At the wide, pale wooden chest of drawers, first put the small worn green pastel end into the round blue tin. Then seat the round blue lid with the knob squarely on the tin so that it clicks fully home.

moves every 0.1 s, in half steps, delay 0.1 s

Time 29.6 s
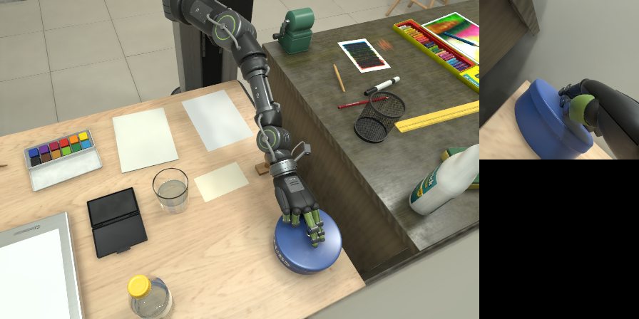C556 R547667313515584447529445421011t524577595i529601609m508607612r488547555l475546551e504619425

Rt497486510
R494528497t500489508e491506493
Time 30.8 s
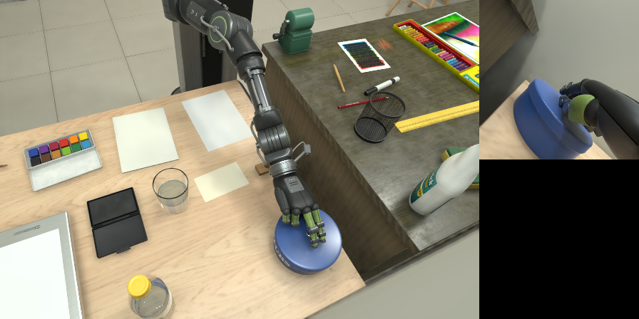C556 R547666313514583447528445421014t526576595i529605608m508607612r488547555l475546551e501618422

Rt496482513e470496480
Re474502481
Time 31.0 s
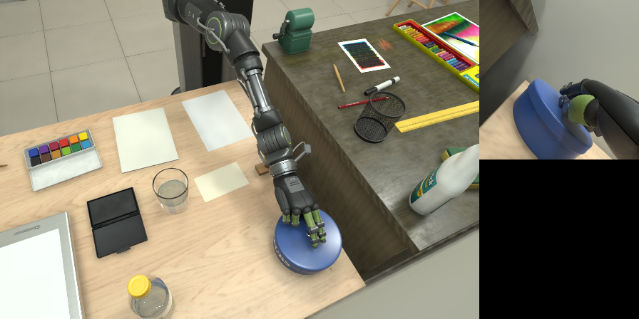C556 R547666313514584447528445421014t526575596i529605608m508607612r488547555l475546551e499616421

Re470504480
Rt496483512e468508478
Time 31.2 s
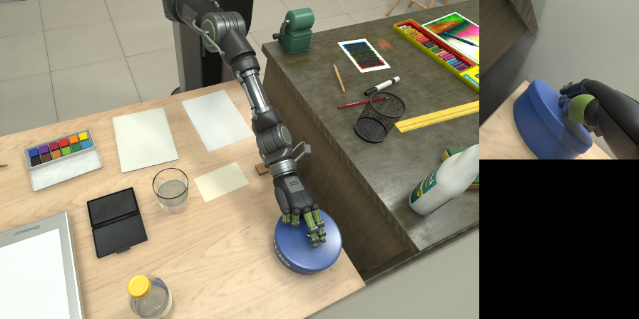C556 R547666313514584447528445421014t526576596i529605608m508607612r488547555l475546551e497615419

Rt496484511e464510478
R496528500t496485511e466512480
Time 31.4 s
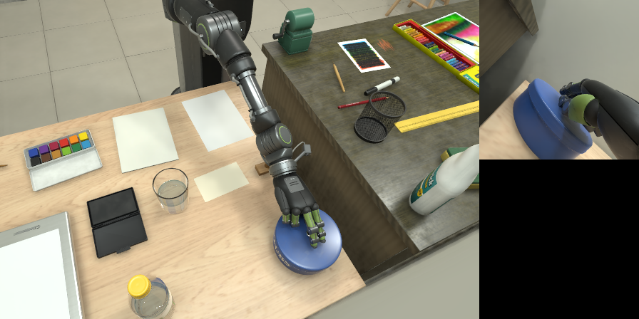C556 R547666313514584447528445421014t526576595i529605608m508607612r488547555l475546551e494615418

R496518502t497486510e477502489
R496506502t497486510e487494494
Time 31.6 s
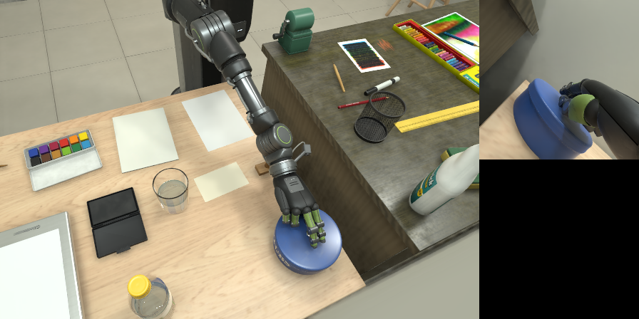C556 R547666313514584447528445421013t526576595i529605608m508607612r488547555l475546551e491615416

R496492502t497487509
R496482503t497487509
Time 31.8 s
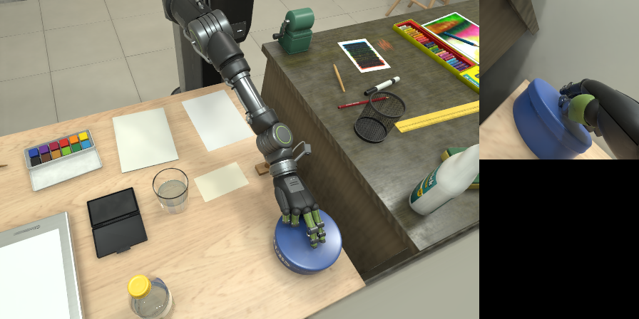C556 R547666313514584448529446421015t526575596i529605608m508607612r488547555l475546551e489614415

R498474504t496487509
R497468506t496486508
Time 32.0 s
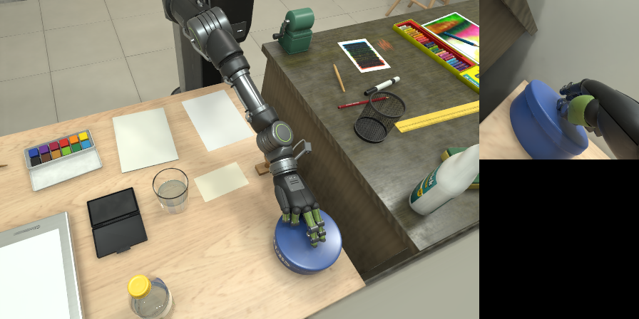C556 R546664313513585449529447420021t525569600i529605608m508607612r488547555l475546551e489612416

R499456510t496486507
R496442516t498491504i499500500
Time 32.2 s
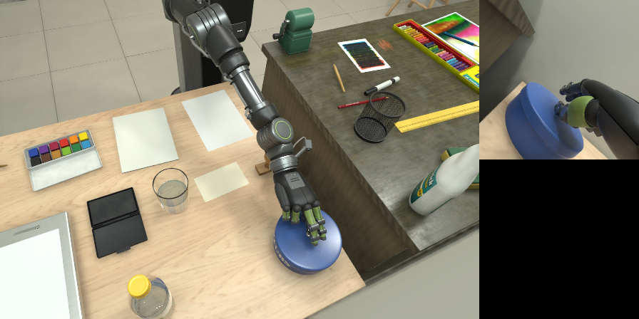C556 R546662313513585449529447420029t522561605i529605608m508607612r488547555l475546551e488610416

R493428523t500498501i498500500m499500501
R488416531t501502499i497500500
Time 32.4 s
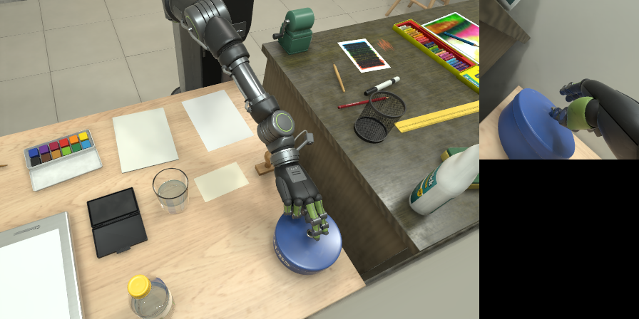C556 R545656315513585449529447420035t521555608i529605608m508607612r488547555l475546551e487606417

R486408537t501504499
R485412539
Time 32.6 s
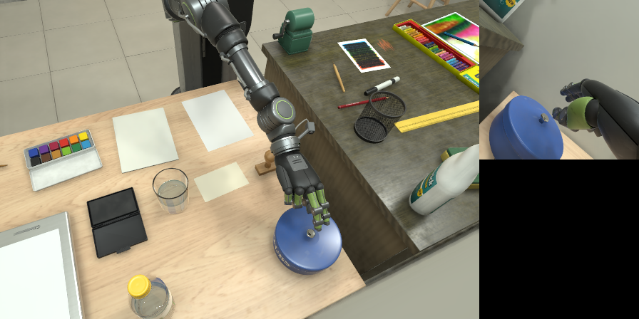C556 R544648317513585448529447420033t522557607i527605608m507607613r488547555l475546551e486599419

R493442527
R498474514
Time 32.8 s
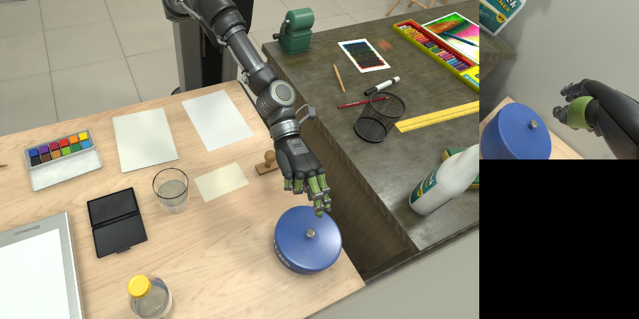C556 R543640321514585448529447420031t522558607i526605608m507607613r488547555l475546551e483592422

hold
hold
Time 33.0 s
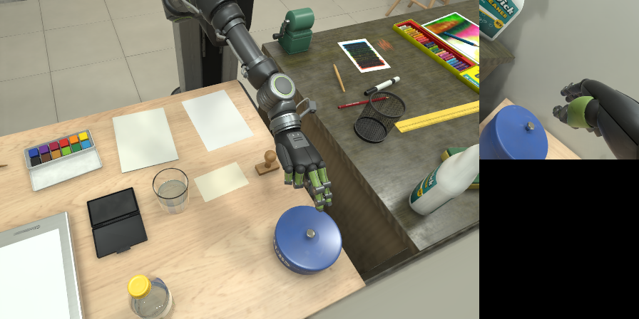C556 R543638322513585449529447420031t522559607i526605608m507607613r488547555l475546551e483590424

Rt500499500
hold
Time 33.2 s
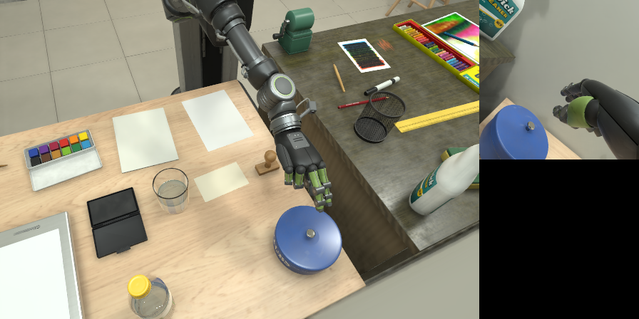C556 R543638322513585449529447420031t522559607i526605608m507607613r488547555l475546551e483590424

hold
hold
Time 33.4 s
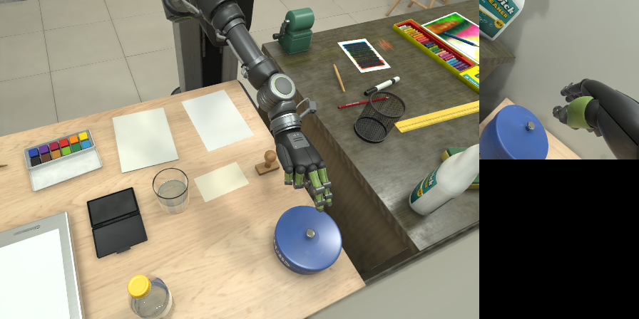C556 R543638322513585449529447420031t522558607i526605608m507607613r488547555l475546551e483590424

hold
Rt500501500
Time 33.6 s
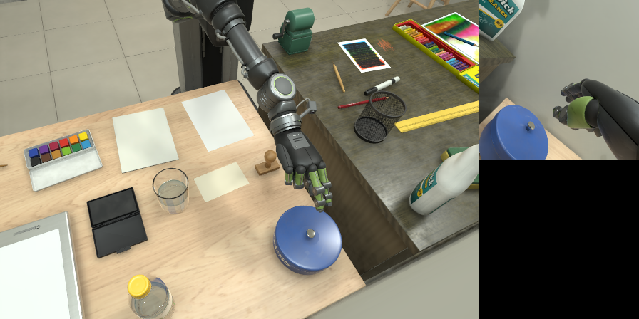C556 R543638322513585449529447420032t522558607i526605608m507607613r488547555l475546551e483590424

hold
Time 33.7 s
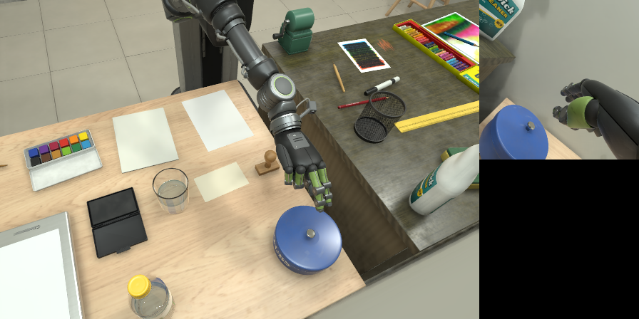C556 R543638322513585449529447420032t522558607i526605608m507607613r488547555l475546551e483590424

hold
R500498502
hold
Rt500499500
hold
hold
hold
hold
Rt500501500
hold
hold
hold
hold
Rt500499500
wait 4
Rt500501500
hold
hold
hold
Rt500499500
hold
hold
Rt500501500
Rt500501500
hold
Rt500499500
Rt500499500
hold
Rt500501500
Rt500501500
hold
Rt500499500
Rt500499500
hold
Rt500501500
Rt500501500
hold
Rt500499500
Rt500499500
hold
Rt500501500
Rt500501500
hold
Rt500499500
Rt500499500
hold
Rt500501500
Rt500501500
hold
Rt500499500
Rt500499500
hold
Rt500500499
hold
Rt500501500
hold
hold
hold
Rt500499500
hold
hold
Rt500501500
Rt500501500
hold
Rt500499500
Rt500499500
hold
Rt500501500
Rt500501500
hold
Rt500499500
Rt500499500
hold
Rt500501500
Rt500501500
hold
Rt500499500
Rt500499500
hold
Rt500501500
Rt500501500
hold
Rt500499500
Rt500499500
hold
Rt500501500
Rt500501500
hold
Rt500499500
Rt500499500
hold
Rt500500499
Rt500501500
hold
hold
hold
Rt500499500
hold
hold
Rt500500499
Rt500501500
hold
hold
Rt500499500
Rt500499500
hold
Rt500501500
Rt500501500
hold
Rt500499500
Rt500499500
hold
hold
Rt500501500
hold
hold
Rt500499500
Rt500499500
hold
Rt500501500
Rt500501500
hold
Rt500499500
Rt500499500
hold
Rt500501500
Rt500501500
hold
Rt500499500
Rt500499500
hold
Rt500501500
Rt500501500
hold
Rt500499500
Rt500499500
hold
Rt500501500
Rt500501500
hold
Rt500499500
done
